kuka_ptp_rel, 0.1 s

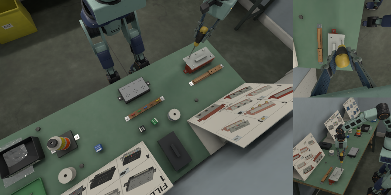R joints -76 38 -55 107 38 55 74, 416 266 213, 0 1 -100, -94 -34 0, 31. Torso joints 372. Base. Camera 681 -218 701, -26 21 -94, 52 85 5

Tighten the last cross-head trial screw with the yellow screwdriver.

PTP_REL {A1 -1.14, A2 1.56, A3 -2.51, A4 -0.01, A5 2.70, A6 1.34, A7 9.65}
GRIP(24.6)
